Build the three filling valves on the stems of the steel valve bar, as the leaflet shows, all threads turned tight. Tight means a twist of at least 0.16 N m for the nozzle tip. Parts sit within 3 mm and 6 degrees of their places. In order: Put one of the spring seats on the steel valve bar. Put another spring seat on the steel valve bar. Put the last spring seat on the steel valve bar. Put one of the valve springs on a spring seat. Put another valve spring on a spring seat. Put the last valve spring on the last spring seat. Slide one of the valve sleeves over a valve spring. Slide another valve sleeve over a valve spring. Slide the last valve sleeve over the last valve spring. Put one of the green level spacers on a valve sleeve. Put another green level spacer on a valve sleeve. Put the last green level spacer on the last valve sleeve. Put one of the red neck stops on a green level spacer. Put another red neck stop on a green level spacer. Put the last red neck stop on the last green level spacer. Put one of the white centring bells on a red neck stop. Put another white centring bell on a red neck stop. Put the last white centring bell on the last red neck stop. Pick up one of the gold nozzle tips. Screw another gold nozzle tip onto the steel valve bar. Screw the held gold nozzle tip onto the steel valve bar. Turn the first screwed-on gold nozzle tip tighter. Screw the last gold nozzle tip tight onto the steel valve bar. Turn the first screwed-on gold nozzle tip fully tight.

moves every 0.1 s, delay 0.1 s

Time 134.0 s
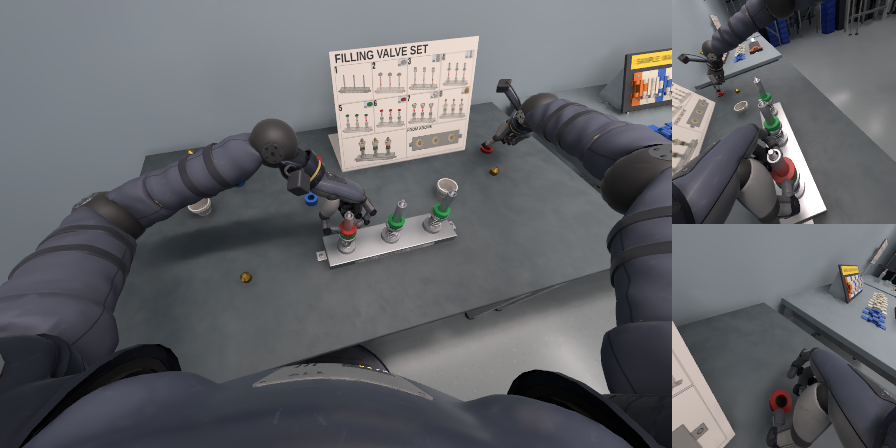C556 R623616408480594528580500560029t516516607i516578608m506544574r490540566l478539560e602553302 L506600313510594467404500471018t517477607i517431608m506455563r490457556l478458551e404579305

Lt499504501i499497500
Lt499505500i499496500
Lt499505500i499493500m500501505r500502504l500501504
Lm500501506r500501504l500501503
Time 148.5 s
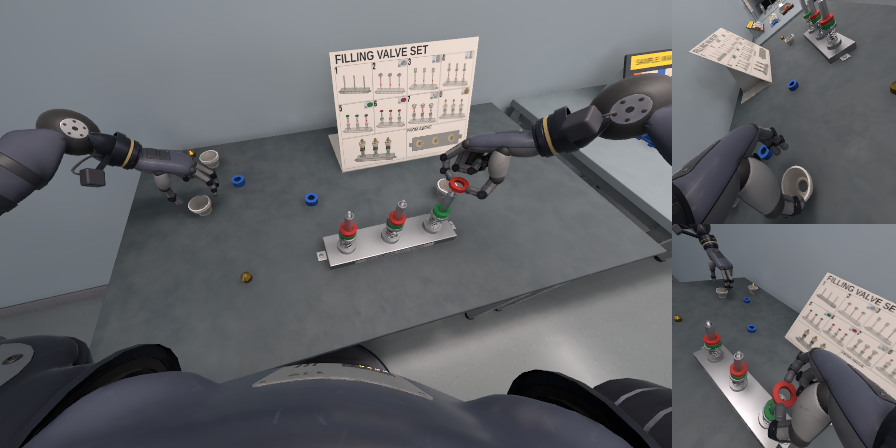C556 R558582327473594479440501580019t517523607i518568608m506545563r490542556l478542551e635540256 L410607343501600499411501455066t515493625i524413625m506413625r490460566l478461559e364558260

hold
hold
hold
hold
R499505501501500500500 L500508501500500501500
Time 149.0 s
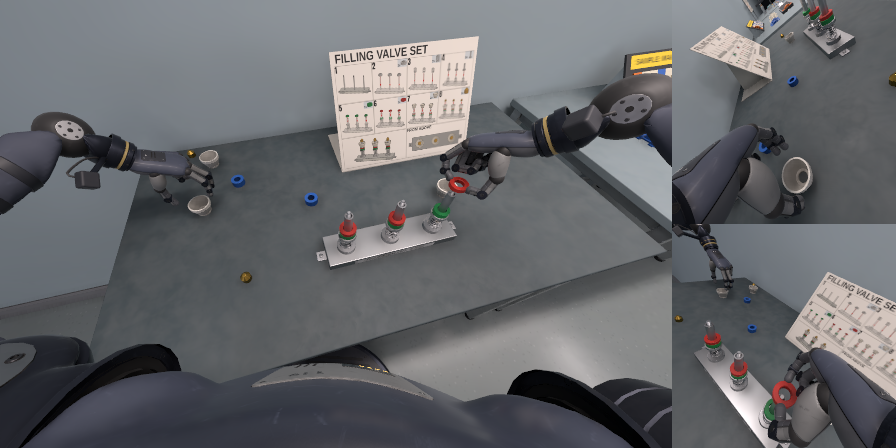C556 R558582327473594479440501580019t517523607i518568608m506545563r490542556l478542551e635540256 L409608343501600500411500455066t515493625i524413625m506413625r490460566l478461559e364558260

R499511501 L500515502i500501500
R499515501 L500518501t500496500i500503500m500502500r500500499
R500517501 L500516501t500497500i500504500m500503500r500499500
R500523500 L500509500t500490500i500511500m500511500r500499500
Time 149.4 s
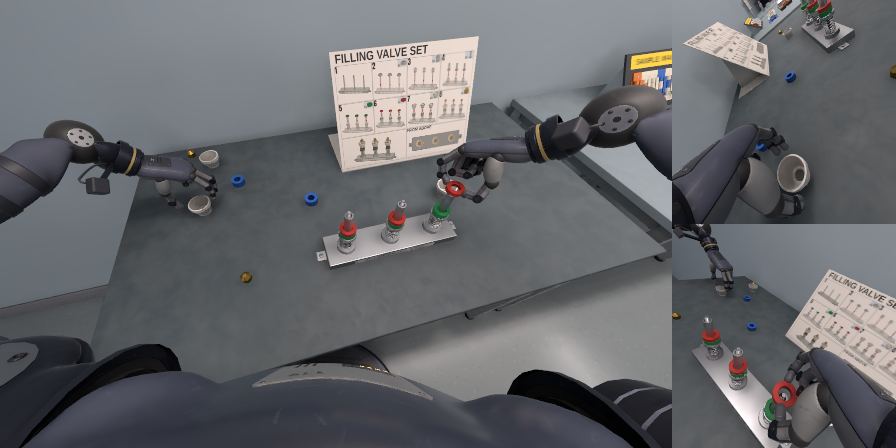C556 R558586328473594479440500580019t517523607i518568608m506545563r490542556l478542551e635541256 L409613344500600499411500455064t515493625i524414625m506413625r490460566l478461559e364560261

R500528500 L500503499t500497500i500502500m500502500r500500501
R500528499 Lt500492500i499504500m500503500r500500498l501500498
R500523500t500505498i500494497r500501500 Lt500501500i500504500m500505500r500501500l501500500
R500513500t500502499i500498499 Lt500497500i500503500m500504500
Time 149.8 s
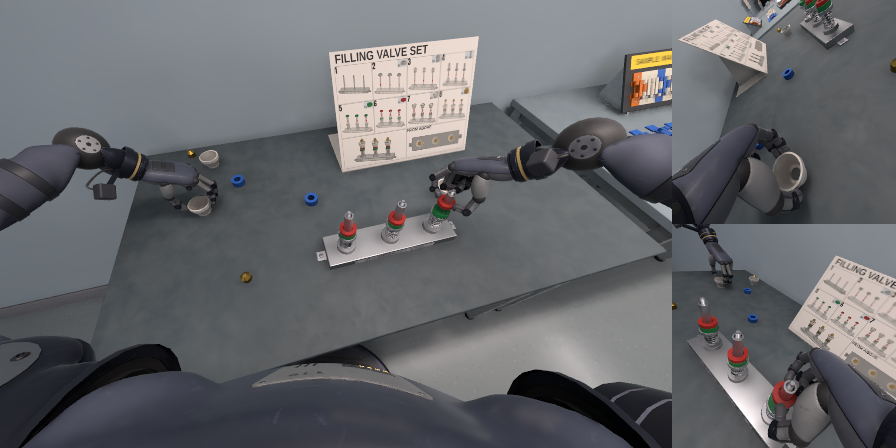C556 R558599328473594479440500580019t517523607i518568608m506545563r490542556l478542551e635544257 L409615344500600500411500455051t515485625i523420625m506419625r490460565l479461559e364560261

Rt500499500i500501500r500499500 Lt500492499i500504500m500504499r500500498l500500499
Rt500497500i501502500r500499500 Lt501486498i499504499m500503499l500500497
Rt499496500i500503500 Lr500500497
Rt498495500i500504500 Lt501487498i499508499m500507499r500500497l501500498
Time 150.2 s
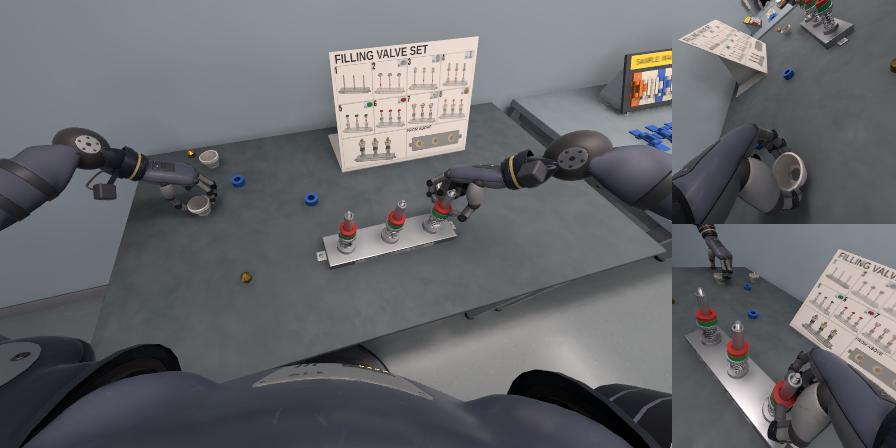C556 R558601328473594479440500580021t517522607i518570608m506545563r490542556l478542551e635545257 L409615344500600500411500455048t515485624i524422625m506421625r490460564l479461558e365560261

Rt499496500i499507500m500499505r500500503l500500503 Lr500500497l501499498
Ri499505499m500499506r500499504l500499503 Lr500500497l501499498
Ri499503499m500500506r500499507l501498506 Lr500500497l500500498
Rm500500506l500499503 Ll500500498
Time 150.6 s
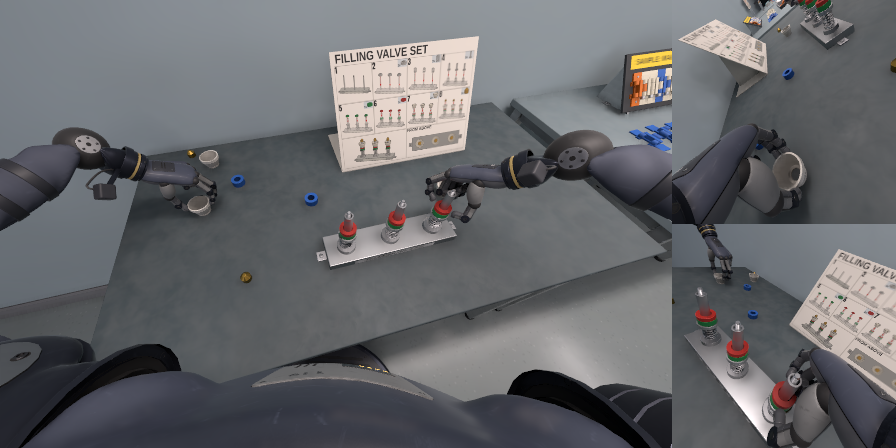C556 R558601328473594480440500580029t516516607i517577608m506544568r490541560l478541554e635544257 L409615344500600500411500455047t516485624i523422625m506422625r490460560l479460554e364560261

Rm500500505r500500504l500500503 Lr500499497l500500498
Rm500500504r500500502l500500502
Rm500500502r500500502 L500499500
L500494500t500487498r499499499l500499499
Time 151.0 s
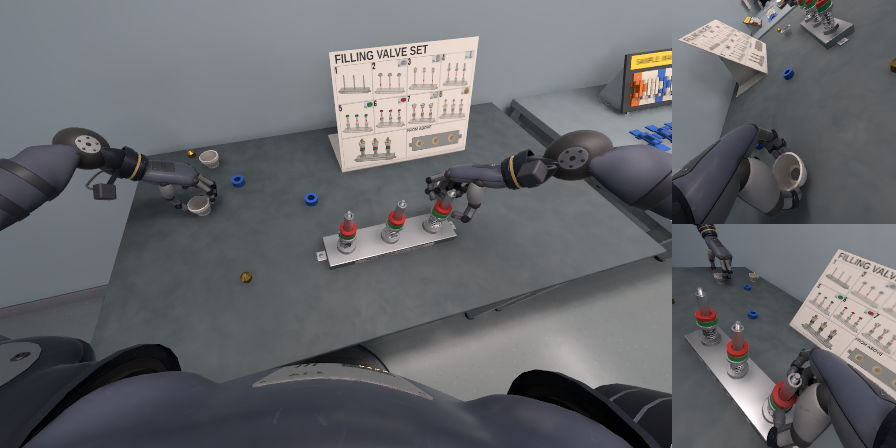C556 R558601328473594480440500580029t516516607i516577607m506544574r490541565l478540558e635544257 L409615344500600500411500455047t516485624i523423625m506422625r490459557l479460552e364560261

R500498500l501500501 L500489500
R500490500 L500487500
R500479500 L500488500r500498499l500499499
R500468500l500499501 L500493500
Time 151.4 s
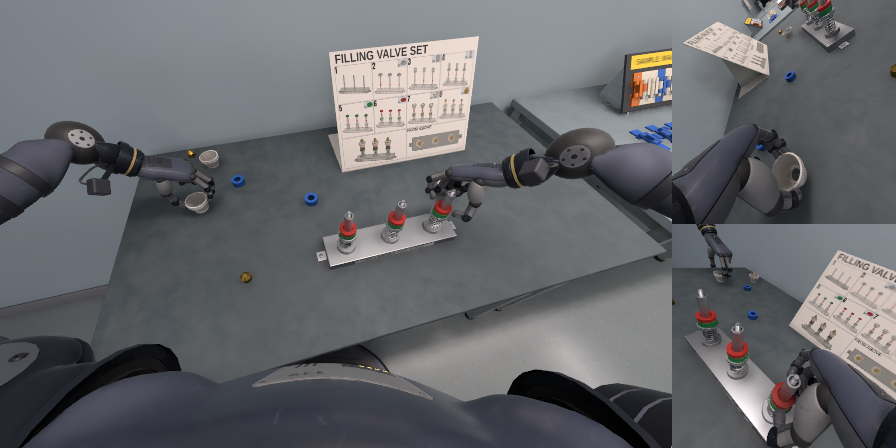C556 R558598328473594480440500580029t516516607i516577607m506544574r490541566l479540559e635544257 L409611344500600500411500455047t515485624i523423625m506422625r490459556l478459551e364559261

R500461499
R500466499
R500476500500500501500e499492500
R500488501
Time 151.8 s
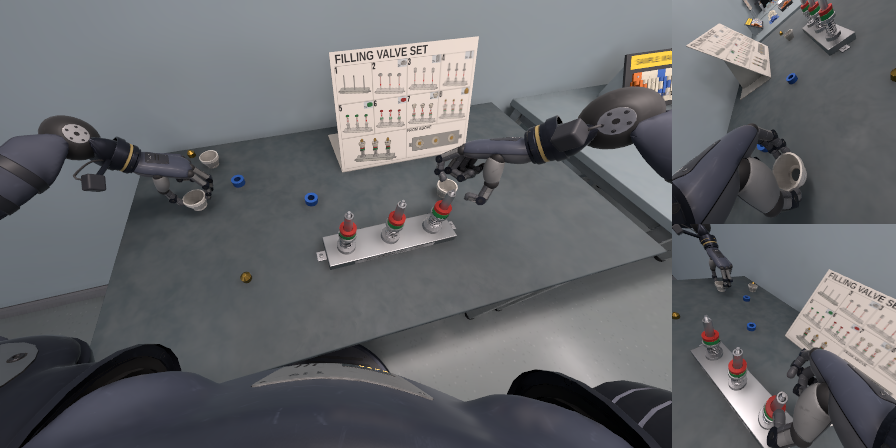C556 R558583328473594480440500580029t516516607i516577607m506544574r490541566l478539560e635541256 L409610344500600500411500455047t515485624i523423625m506422625r490457556l478458551e364559261

R500496500
hold
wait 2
Rt501499503i500503505m500500504
Rt502491512i501512514m499502521
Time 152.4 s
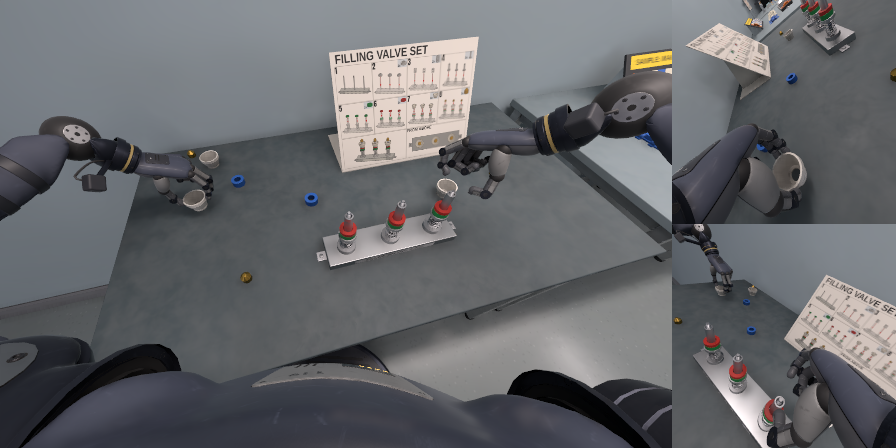C556 R558581328472594480440499580029t516516607i516578608m506544574r490541566l478539560e635540256 L409610344500600500411500455047t515485624i523423625m506422625r490457556l478458551e364559261

Rt501482516i502522516m499522542
Rt499477512i504523510m500555544
Rt499482504i505511503m501553527
Rt499490499i505504500m501538507
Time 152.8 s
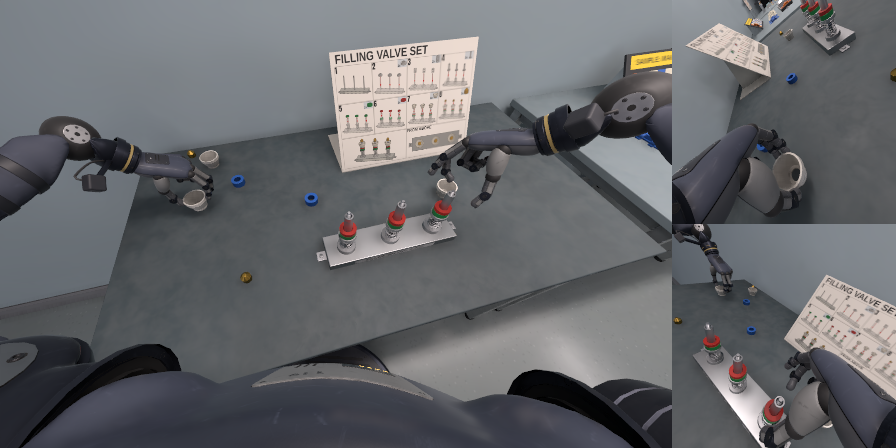C556 R558581328472594480440499580082t516495624i519603624m505580624r490541566l478539560e635540256 L409610344500600500411500455047t515485624i523423625m506422625r490457556l478458551e364559261

Rt499495499i504502500m501517500
Lt502487498
hold
hold
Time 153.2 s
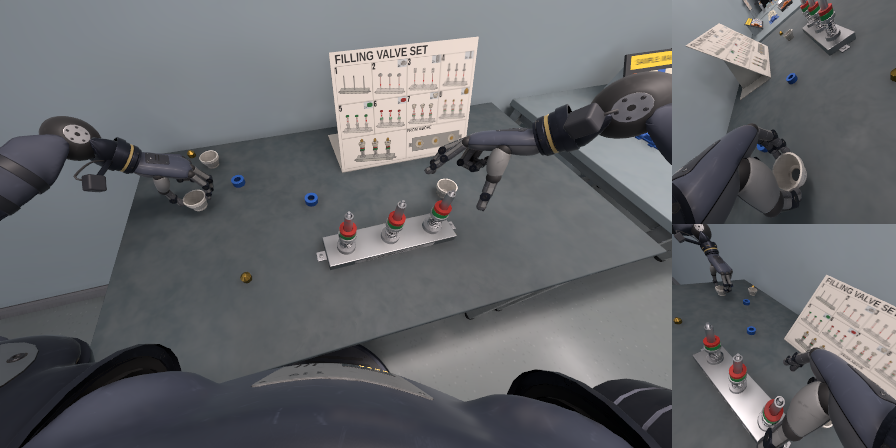C556 R558581328472594480440499580096t515487623i524606624m506606626r490541566l478539560e635540256 L409610344500600500411500455047t516485624i523423625m506422625r490457556l478458551e364559261

R501495502501500498500t500511502i500494502m500494500 L505490498501502500500
R503492506502500496500t500512501i500488501m500488499 L511480496501503500500
R508502515504500494500t500514501i500488501m500489500 L524476492500505500500
R513517523504500494500t500510500i500490499m500488500 L537478489500506500500
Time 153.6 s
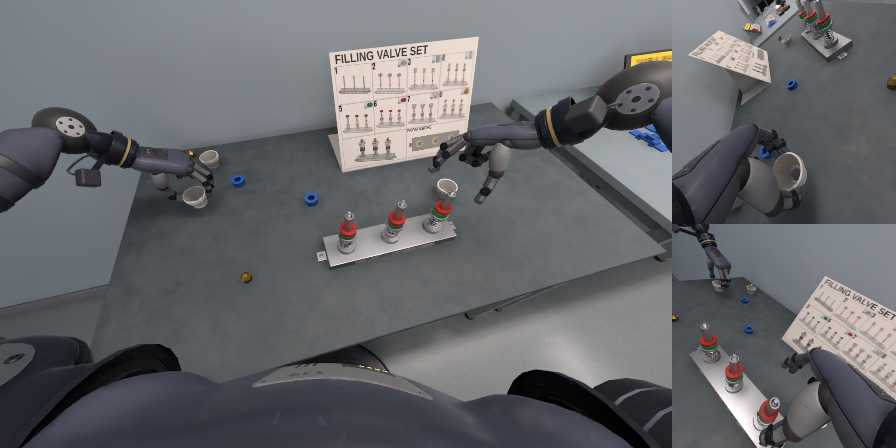C556 R559580330476595482440500580084t515498624i524596626m506597625r490541566l478539560e635539257 L413605343500600501409500458047t516485624i523423625m506422625r490457556l478458551e364558261

R517527529505500493500t500505500i500497499m500495500 L543478487500507500500
R519530532506500493500t500503500i500496500m500495500 L544477487499507500500
R518530532506500492500t500503500m500499500 L544477486499507500500
R518530531506500492500t500508500i500496501m500496500r500500498l501501498e493501517 L543477486500507500500t500487498
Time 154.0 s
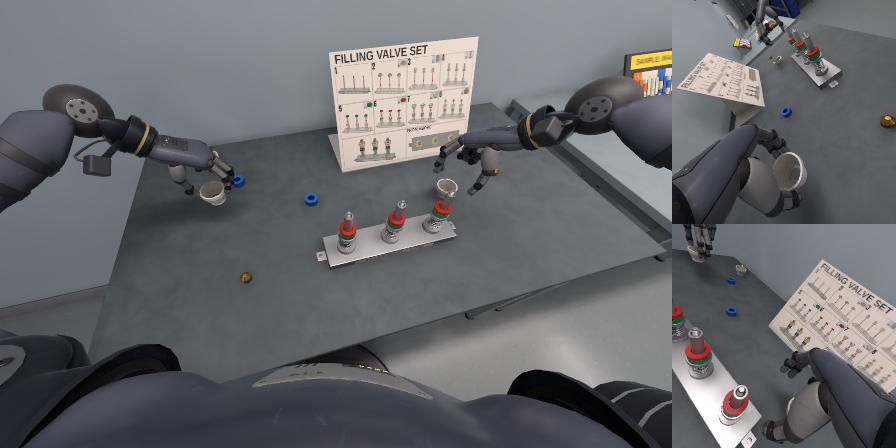C556 R567591343486598489440500580069t515505624i524590625m506589625r490541566l478539560e633540262 L431595337499600500405500468047t516485624i523423625m506422625r490457556l478458551e366560265

R517530531507500492500t500502500i500499500m500499500r500499500l501500500 L543477486500507500500e510503524
R517529530507500492500t500498500i500499500m500499500r500500501 L543478486500507500500
R514524523505500494500r500500501l500500501 L544479486500507499500
R510517516504500496500 L545480486500507499500
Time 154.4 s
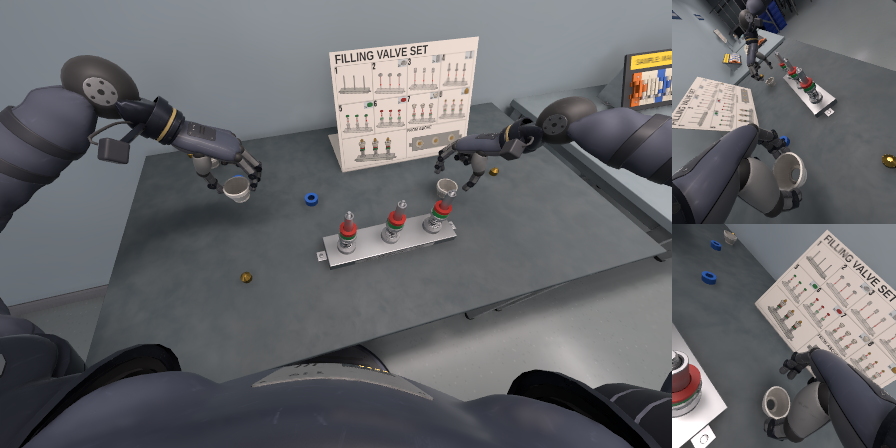C556 R574604356498600497440501580065t515508625i524587626m506587625r490540566l479539560e630541270 L450585331499600501403499478047t516485624i523423625m506422625r490457556l478458551e371562276

R504508508 L545481486500506500500
R501502502 L545483485500507500500
R500500500 L546486485500507499500
L547489485499507499500
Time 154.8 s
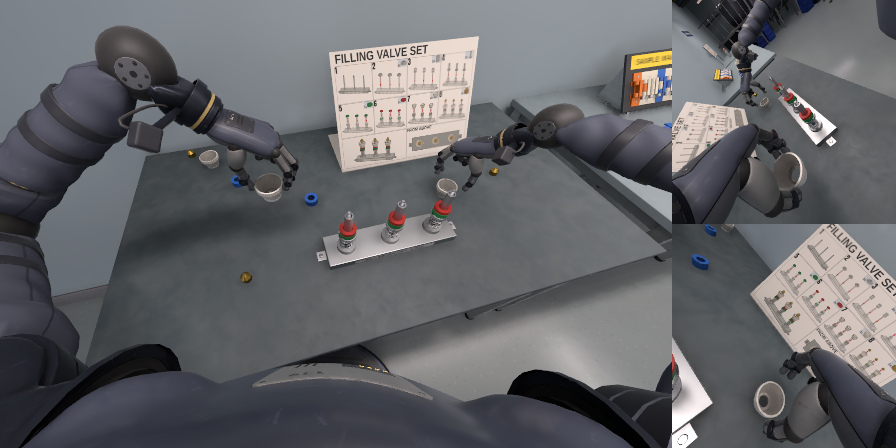C556 R576607359500600500440500580066t515506625i524587626m506587625r490540566l479539560e628543273 L470577325499600501401499488047t516485624i523423625m506422625r490457556l478458551e381563291

L548491485500507500500e536495534
L548494485500507500500e537494531
L548496484500507499500
L545498485500506499500
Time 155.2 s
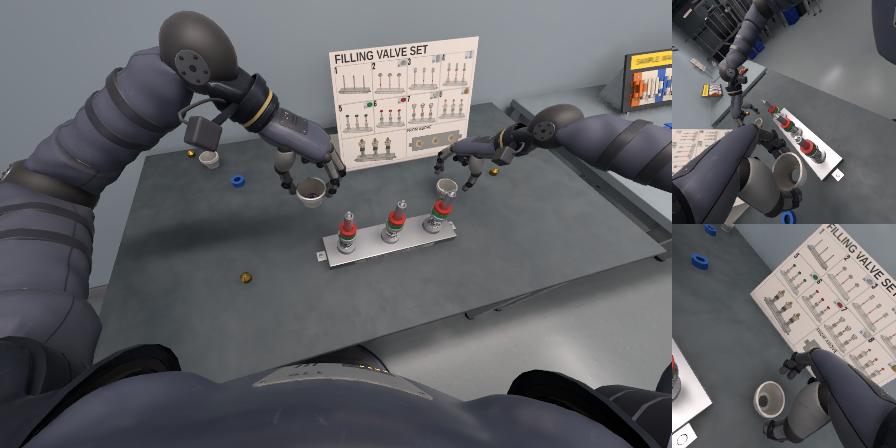C556 R576607359500600500440500580066t515506625i524587626m506587625r490540566l479539560e628543273 L491574318499600500400499499047t516485624i523423625m506422625r490457556l478458551e396562306

L536499488500505500500
L526500492500504500500
L513500496
L503500498
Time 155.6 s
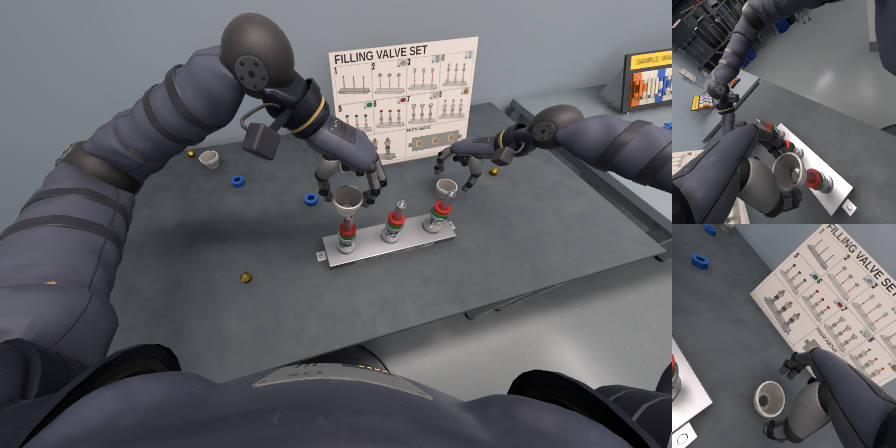C556 R576608359500600500440500580066t515506625i524587626m506587625r490540566l479539560e628543273 L505574314499600500400499506047t516485624i523423625m506422625r490457556l478458551e410561314

hold
hold
R500508500 L500505500500500499500
R500516500500500499500i500501500 L500510501
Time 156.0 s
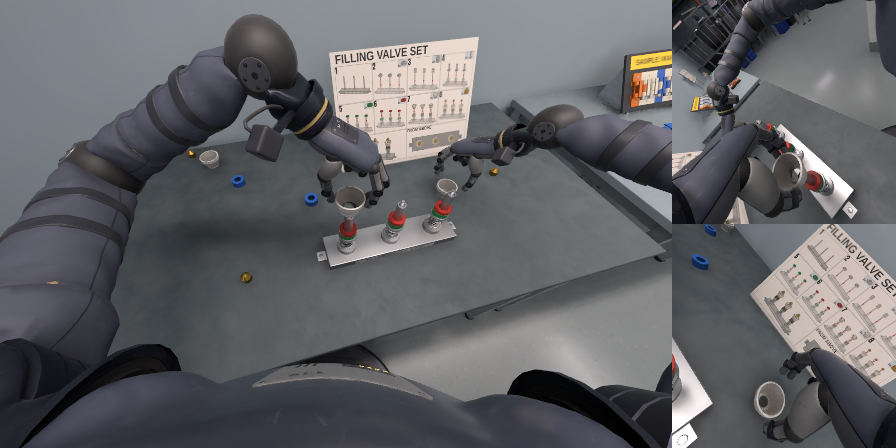C556 R576609360500600500440500580066t515506625i524587626m506587625r490540566l479539560e628544273 L505575314500600500400500506047t516485624i523423625m506422625r490457556l478458551e411562315

R500518500t500505500i500498500m500498500r500500499l500500499 L500514501
R499516501t500503500m500497500r500499500l501500500 L499515500
R500510500t500510500i500489500m500489500r500500501l501500500 L499520500
Rt500501500i500499500m500499500r500500501l500500501 L500523500
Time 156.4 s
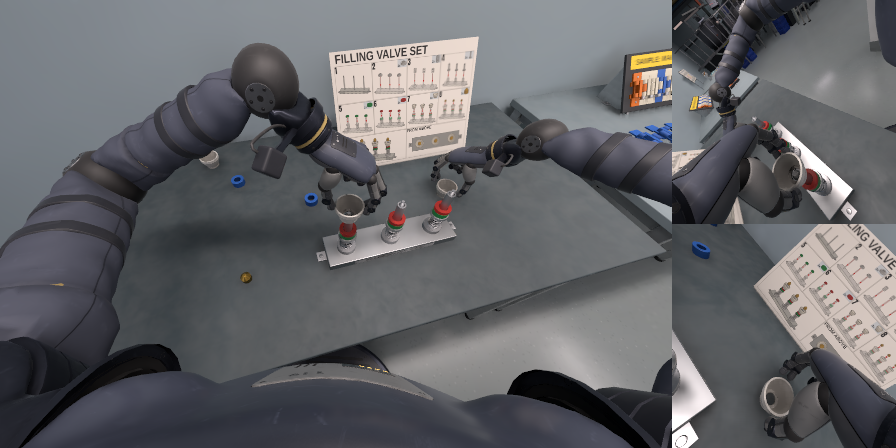C556 R576615360501600500440501580060t515510625i524585626m506585625r490540566l479539559e628545274 L505580314500600500400500506047t516485624i523423625m506422625r490457556l478458551e410565313

Rt500507500i500498500m500497500r500501499l500500499 L500522499t499487498i500507499
Rt500503500i500495500m500495500r500500499l499500500 L500517499t499490499i500505500m500505499
Ri500495500m500495500l501500500 L500510500t500497500i500502500m500502500
Rt500499500i500499500m500500499 Lt501501500i499499500m500499500
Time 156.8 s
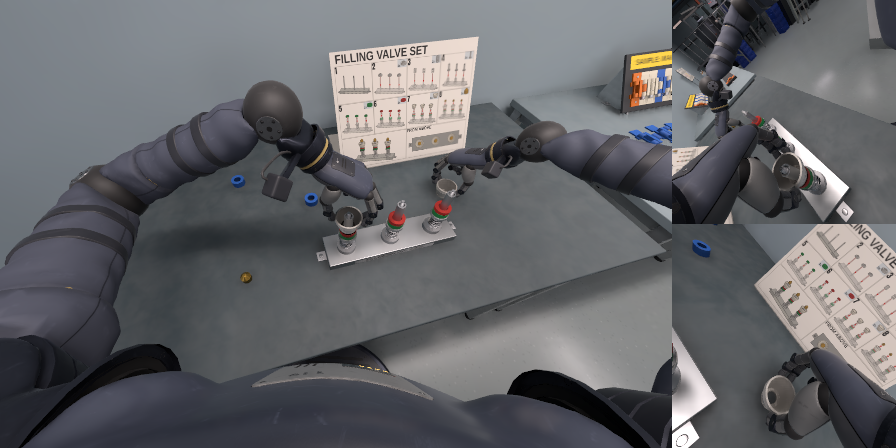C556 R576615360501600500440500580049t515515625i524579626m506579626r490540566l478539559e628546274 L505589314500600500400500506048t515485624i524423625m506422625r490457556l478458551e408570311

Rt500506499i499500499m500499499 Lt501502500i499498500m500498500
Rt500511498i499497499m500497499r500500498l500500498 Lt501503500i500496500m500497500
Rt501514498i499494499m500494499r500500497 Lt500504500i500496500m500496500
Rm500493499r500500497l500500497 Lt500506500i500493500m500493500r500502504l500502504
